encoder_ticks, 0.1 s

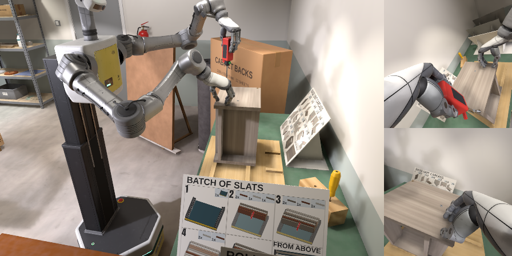R joints 59 43 -46 115 45 -81 80, 684 -70 1077, 4 35 -93, 100 -3 3, 24, tips 15 31 134, 24 70 136, 7 71 135, -11 71 132. L joints 75 52 -34 103 77 -88 26, 690 164 1246, 3 -2 -100, -82 57 -4, 35, tips 12 -13 136, 26 -64 137, 8 -66 139, -11 -51 130. Torso joints 860. Base. Camera 807 -1200 1509, -20 87 -45, 98 21 -3
2720,2537,1528,3353,2564,1124,2955,24,15,31,134,24,70,136,7,71,135,-11,71,132,2906,2640,1662,3215,2924,1041,2344,35,12,-13,136,26,-64,137,8,-66,139,-11,-51,130,860,0,0,2048

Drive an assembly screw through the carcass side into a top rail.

2707,2532,1527,3342,2572,1137,2954,24,16,30,134,24,70,136,7,70,135,-13,82,136,2909,2637,1661,3208,2924,1040,2342,21,14,-60,125,20,-35,123,6,-48,132,-11,-49,130,859,0,0,2048
